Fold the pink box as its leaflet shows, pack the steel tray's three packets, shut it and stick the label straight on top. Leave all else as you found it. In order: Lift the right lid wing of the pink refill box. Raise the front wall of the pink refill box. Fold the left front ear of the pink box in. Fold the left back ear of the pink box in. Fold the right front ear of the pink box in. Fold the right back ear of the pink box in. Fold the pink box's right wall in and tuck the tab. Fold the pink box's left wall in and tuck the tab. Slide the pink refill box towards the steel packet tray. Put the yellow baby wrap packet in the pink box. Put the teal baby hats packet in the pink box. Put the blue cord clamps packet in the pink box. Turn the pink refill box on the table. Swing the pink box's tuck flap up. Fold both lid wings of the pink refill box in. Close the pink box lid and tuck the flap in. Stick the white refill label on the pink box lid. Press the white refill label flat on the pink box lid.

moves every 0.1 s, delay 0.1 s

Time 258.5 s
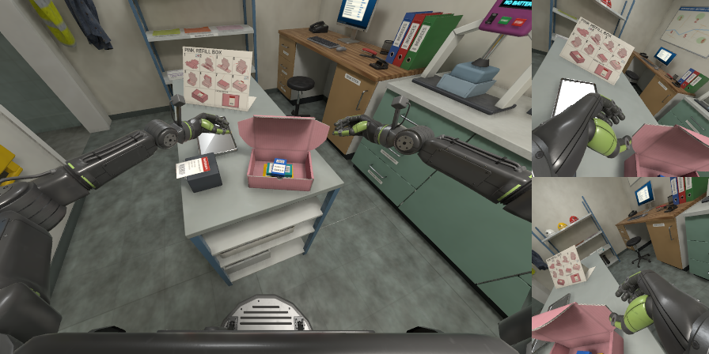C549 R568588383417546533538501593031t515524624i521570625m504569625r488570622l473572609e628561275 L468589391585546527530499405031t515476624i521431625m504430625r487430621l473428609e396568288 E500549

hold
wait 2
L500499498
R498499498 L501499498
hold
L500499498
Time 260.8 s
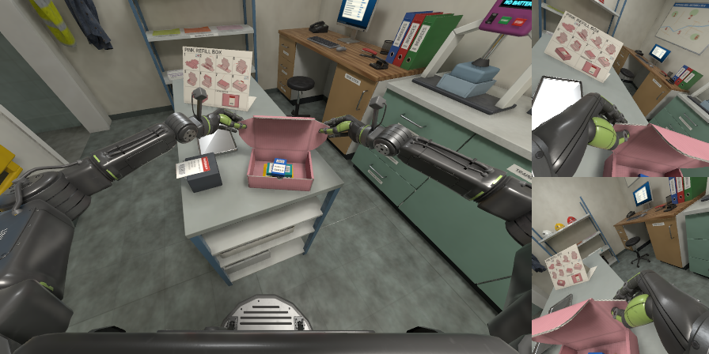C549 R556589385419546536541501591006t515535625i521555626m504557625r488557622l473558610e624565279 L483585392586546524527499404006t515465625i521445626m504443626r487442622l472441609e404568295 E500549

R497499494500510500500t499500500m500495500r500500499 L502499492500490500500t501491497i500505498m500502499r501503499l500507500
R496499493500515500500t501512496i499493497m500498499r500497499l500495500 L503499491500485500500t502479491i499510495m501504497r501504498
R495499493500518500500t502524490i499488494m500496497r500496498e492518502 L504498490501483500500t504468485i499514492m501506495r500505498e509520499
R495499492500518500500t504533484i498484492m501494496r501495498 L504498490501482500500t504468485i499515493m501508496r500506498e511517501
R495499492500518500500t504531485m501493496r501494498 L504497491501481500500t505470486i499516493m500508496e514516503
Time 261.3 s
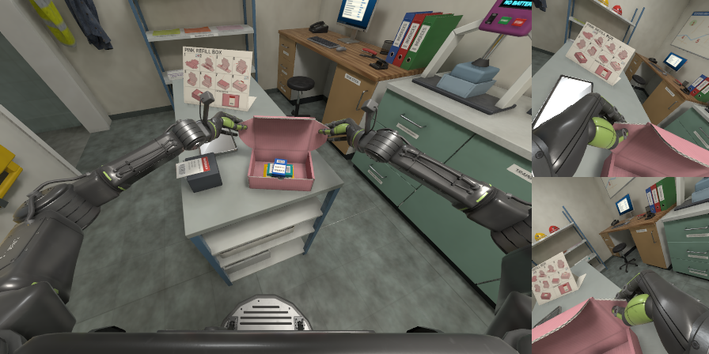C548 R556589383428546552560501580000t515538624i521551625m504553625r487555622l473551610e623573278 L484586389579547540546499411000t515461624i520449625m504446625r487443622l472449609e405576293 E500549

R494499492500519500500i497482492m501492496l500499500 L504497491500481499500t505471486i499517492r501507497e518515506
R493499492500519500500l500498499 L505497491500481499500e521512508
R491499492500518500500r501494497 L506498491500481500500
R490500493500518500500i499482491l501498499 L508498491501481500500
R489500493500518500500 L509498491501482500500
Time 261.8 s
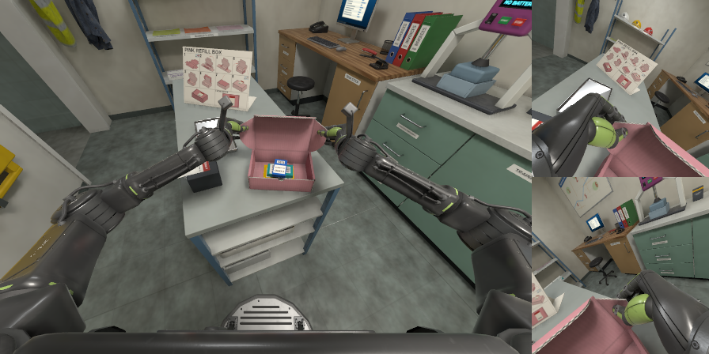C548 R554588380450546573583500556000t515540624i520551626m505553625r487554622l472549609e615580284 L485585386560547565573500432000t514460624i520448625m503446625r487443622l472449609e414583296 E500549

R488500493499516500500 L510499491500484499500
R486500494499513501500 L511499492500487499500e527502510
R484500495500509501500r500496498 L513499493500491500500
R484500496500505500500 L514498494500495500500t505472486i499518491r501503499
R485500498e487499509 L514499495
